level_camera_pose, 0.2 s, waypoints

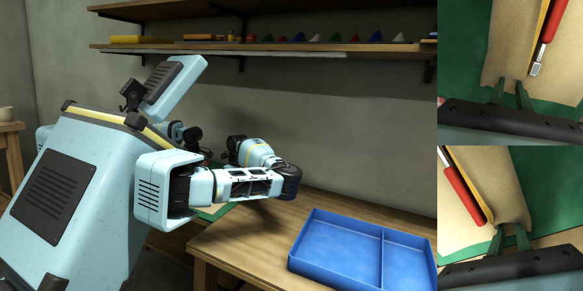R 92 494 1081, 0 100 0, 65 0 76, 24. L -97 495 1188, 0 100 0, -52 0 -85, 23. Base. Camera 513, 1 27 96, 100 -5 0
R523624520500600500565500576024 L476624547500600500448500415023 B500500500

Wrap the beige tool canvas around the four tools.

hold
